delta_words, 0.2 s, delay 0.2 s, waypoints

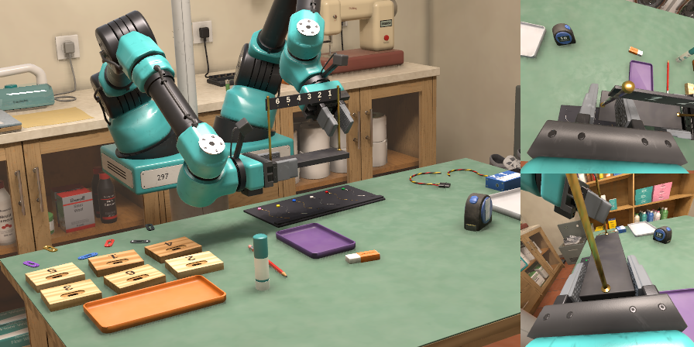R 23 471 1720, 87 0 48, 48 -1 -87, 60. L 145 408 1786, 39 61 -69, -87 0 -49, 30. Camera 1401, -1 27 96, 100 5 0

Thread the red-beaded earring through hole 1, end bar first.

R left 1 up 1 tipaway 0 close 10 L left 3 away 5 tipaway 0
